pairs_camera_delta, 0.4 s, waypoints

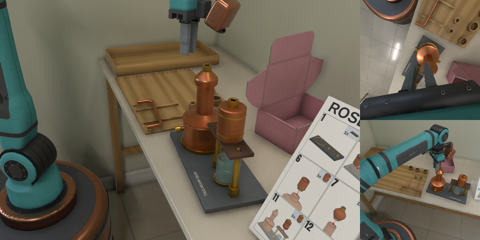R 19 -171 819, -5 90 43, 53 -34 77, 18. Camera 531, 2 -87 -49

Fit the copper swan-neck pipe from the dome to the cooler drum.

position x=-58 y=+15 z=+130 rotation rx=-2.1 ry=+24.0 rz=+15.9
